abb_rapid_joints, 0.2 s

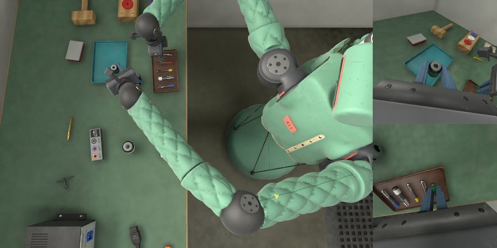R joints 75 115 -68 131 107 -97 -127, 356 -624 40, -11 9 -99, -58 -81 -1, 9. L joints 114 -19 -105 77 -41 16 -23, 560 -641 132, -8 -86 -50, -100 9 1, 29. Torso joints 461. Camera 603 -139 1079, -13 -16 -98, -79 62 1
T_ROB_R: MoveAbsJ [75.1,114.5,-67.7,130.6,106.6,-96.8,-126.5], vmax, fine, tool0;
T_ROB_R: g_MoveTo 8.8;
T_ROB_L: MoveAbsJ [114.1,-19.0,-104.6,76.8,-40.8,15.6,-23.1], vmax, fine, tool0;
T_ROB_L: g_MoveTo 29.5;
Set_torso [461.2];

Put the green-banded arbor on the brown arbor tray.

T_ROB_R: MoveAbsJ [75.4,114.2,-70.1,130.6,105.8,-96.1,-126.3], vmax, fine, tool0;
T_ROB_R: g_MoveTo 0.3;
T_ROB_L: MoveAbsJ [114.5,-19.5,-105.1,76.7,-41.0,14.4,-22.7], vmax, fine, tool0;
T_ROB_L: g_MoveTo 0.0;
Set_torso [462.3];
